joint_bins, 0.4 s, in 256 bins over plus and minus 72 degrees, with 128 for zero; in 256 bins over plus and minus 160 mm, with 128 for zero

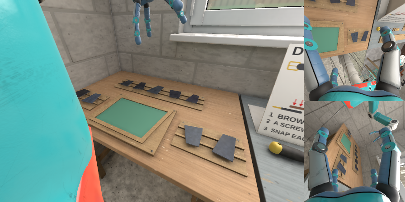R joints 19 27 -18 100 116 -85 2, 335 -90 206, -35 93 -7, 89 36 27, 126, tips 0 -73 123, 72 0 123, 0 72 123, -72 0 123. L joints 16 84 4 124 -76 83 28, 366 353 298, 23 -38 -90, 93 -17 31, 126, tips 0 73 123, 96 0 108, 0 -73 123, -96 0 108. Torso joints 468. Base. Head 54 34. Camera 128 71 313, 49 67 -57, 81 -59 0

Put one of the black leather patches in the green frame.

128 128 128 128 128 128 128 255 128 128 128 128 128 128 128 128 128 128 128 128 135 134 126 129 105 145 130 255 128 128 128 128 128 128 128 128 128 128 128 128 129 128 128 128 128 128
